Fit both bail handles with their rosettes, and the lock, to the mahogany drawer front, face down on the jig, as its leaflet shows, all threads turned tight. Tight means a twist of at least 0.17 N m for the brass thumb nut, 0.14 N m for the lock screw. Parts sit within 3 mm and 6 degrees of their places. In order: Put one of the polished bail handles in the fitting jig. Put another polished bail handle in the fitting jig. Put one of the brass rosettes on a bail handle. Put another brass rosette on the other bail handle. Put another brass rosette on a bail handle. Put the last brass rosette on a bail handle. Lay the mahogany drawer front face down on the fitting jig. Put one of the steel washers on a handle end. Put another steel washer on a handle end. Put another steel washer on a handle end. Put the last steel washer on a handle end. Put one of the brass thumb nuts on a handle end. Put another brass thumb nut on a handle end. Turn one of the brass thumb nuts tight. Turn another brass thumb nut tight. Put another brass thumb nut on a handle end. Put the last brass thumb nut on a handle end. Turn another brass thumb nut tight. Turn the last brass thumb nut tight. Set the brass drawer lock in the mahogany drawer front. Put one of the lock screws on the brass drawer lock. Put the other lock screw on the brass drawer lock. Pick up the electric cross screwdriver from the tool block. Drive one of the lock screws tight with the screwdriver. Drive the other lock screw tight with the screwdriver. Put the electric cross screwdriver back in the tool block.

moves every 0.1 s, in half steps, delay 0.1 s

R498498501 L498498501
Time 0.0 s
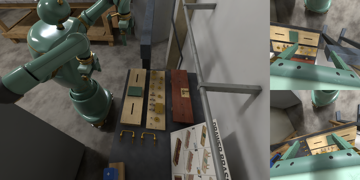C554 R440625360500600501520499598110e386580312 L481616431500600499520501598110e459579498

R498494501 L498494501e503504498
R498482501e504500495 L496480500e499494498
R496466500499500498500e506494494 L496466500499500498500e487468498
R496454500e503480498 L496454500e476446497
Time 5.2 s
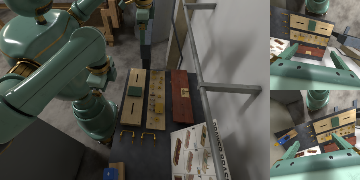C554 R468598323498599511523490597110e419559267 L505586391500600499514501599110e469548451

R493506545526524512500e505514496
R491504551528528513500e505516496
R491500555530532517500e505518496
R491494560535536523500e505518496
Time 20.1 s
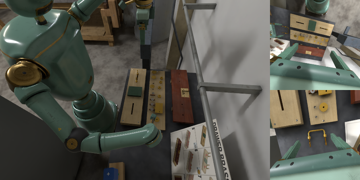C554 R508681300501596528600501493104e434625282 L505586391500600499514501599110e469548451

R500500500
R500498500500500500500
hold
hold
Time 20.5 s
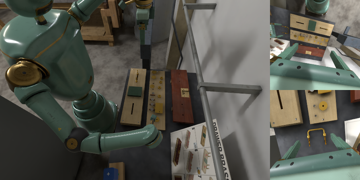C554 R508682299501596528600501493104e434625282 L505586391500600499514501599110e469548451

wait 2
R498522492500504500500
R498546481499508498500
R499560479501510497500
R499562483501508497500
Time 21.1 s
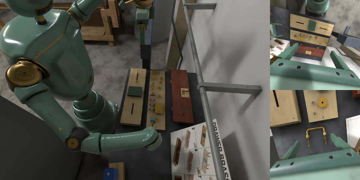C554 R508687298502596528600500491104e434627283 L505586391500600499514501599110e469548451

R499552489499506498500
R498534496
R499516498
hold
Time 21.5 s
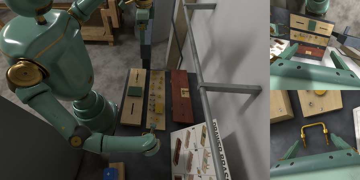C554 R508698295505596528599499486104e434630286 L505586391500600499514501599110e469548451

hold
R498498501500500500466
hold
hold
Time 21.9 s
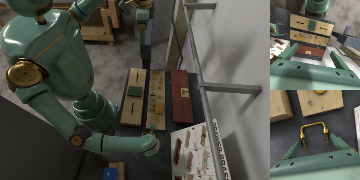C554 R507699295505596528599499486086e434630286 L505586391500600499514501599110e469548451

R500500500
hold
hold
R500470504498496496500
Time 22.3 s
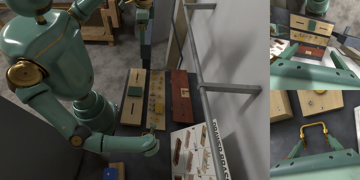C554 R507699295505596528599499486081e434630286 L505586391500600499514501599110e469548451

R502440510497490488500
R500424518491474471500
R495420527482456453500
R487426537474448446500
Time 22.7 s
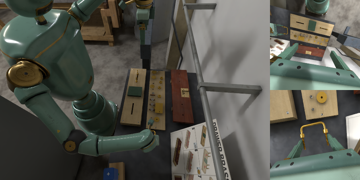C554 R508690296510596526599492492081e428629280 L505586391500600499514501599110e469549451

R477436551470446446500
R468452559464448448500
R461466563460450448500
R458474564454452451500
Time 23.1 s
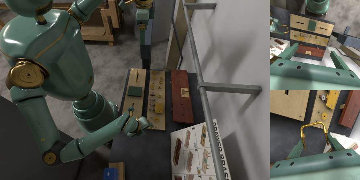C554 R503675307544589512580455540081e413629270 L505586391500600499514501599110e469549451

R456478565449456453500
R457480567445462455500
R457480567440464458500
R462486569436468459500
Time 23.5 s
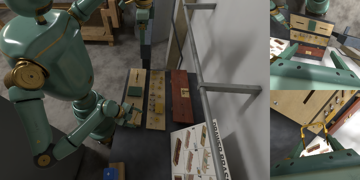C554 R494670321570571500543457580081e404634270 L505586391500600499514501599110e469549451

R468494573435474462500
R476508576446482470500
R486520573461490479500
R494524558480494490500e513536551
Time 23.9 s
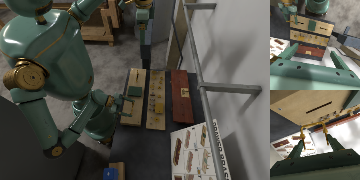C554 R487669337587547489517492598081e402646281 L505586391500600499514501599110e469548451

R500522542494498496500e514520533
R501512521
hold
hold
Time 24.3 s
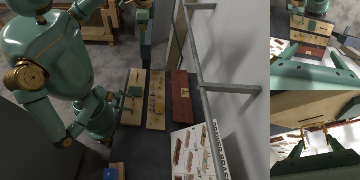C554 R487674346590541486515500599081e404652289 L505586391500600499514501599110e469548451

hold
R500500500
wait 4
R497510499498500501500
R496520500
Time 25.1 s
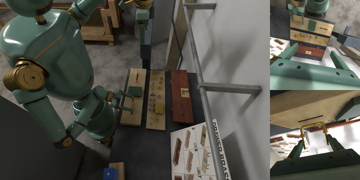C554 R487674346590542487515500599081e404652289 L505586391500600499514501599110e469548451

R496520502
R498518501501500502500
R498522501
R498528501
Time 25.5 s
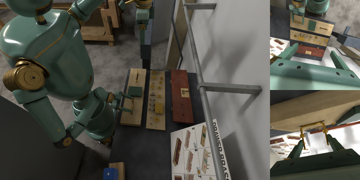C554 R486678346590542486515501599081e404653290 L505586391500600499514501599110e469548451

R497528499
R497522499500500500520
R498512501
R498504501
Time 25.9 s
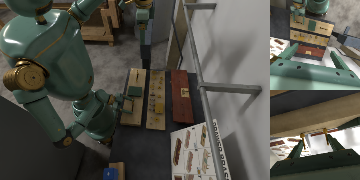C554 R486684346590542486515501599089e403653290 L505586391500600499514501599110e469548451

hold
hold
hold
R498470501e506494495
R500442500500500504500e510492493
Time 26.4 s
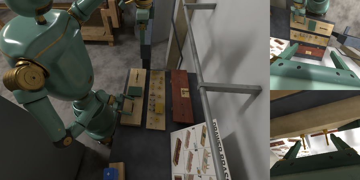C554 R486685346589543486515501599101e403654290 L505586391500600499514501599110e469548451

R500436500503502525500e517496503
R499444503508502549460e528508527
R502454510509500565460e540524565
R504462514509500571460e553532603
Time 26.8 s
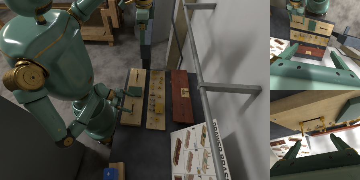C554 R486673346580559487515501599096e407653292 L505586391500600499514501599110e469548451

R505470515509500562485e556524613
R508478516508500549500e552510599
R509484514505500544500e557490573
R510484517506500541500e583454507
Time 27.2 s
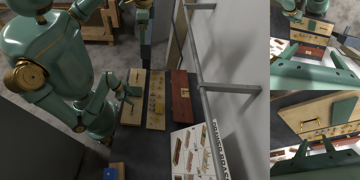C554 R487666350545589493514500599050e418658312 L505586391500600499514501599110e469548451

R516484524507498548500e618400442
R517482521506500559500e627364431
R511482508505504548500e588390461
R504488503505504524500
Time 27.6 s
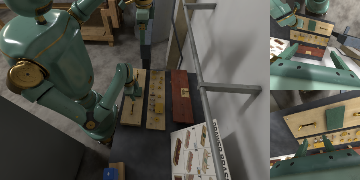C554 R490663354510599498513501599050e440639307 L505586390500600499514501599110e469548451

hold
R497498499
hold
B501500500
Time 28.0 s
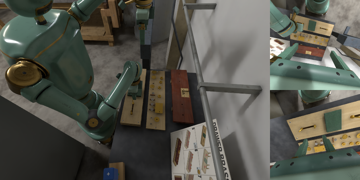C554 R491661354500600500515500599050e445632305 L505586391500600499514501599110e469548451

B504502500
B508505500
B512507499
B515509499
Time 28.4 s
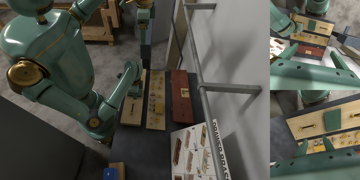C554 R492661355500600500515500599050e447633306 L507586391500600499514501599110e471548452

B517511499
B520512499
B522513499
B523513499
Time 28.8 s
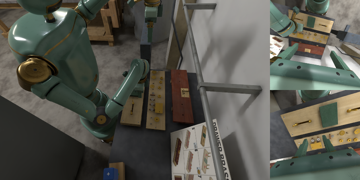C554 R500661358500600500515500599050e454633309 L515586394500600499515501599110e479548455

B523513499
B522514499
B521513499
B520512499
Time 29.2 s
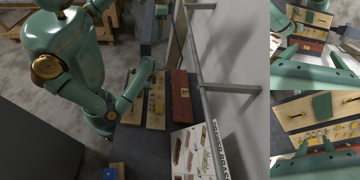C554 R511661362500600500515500599050e465633313 L526586398500600499515501599110e490548459

B518511499
B515509499
B511507499
B508504500
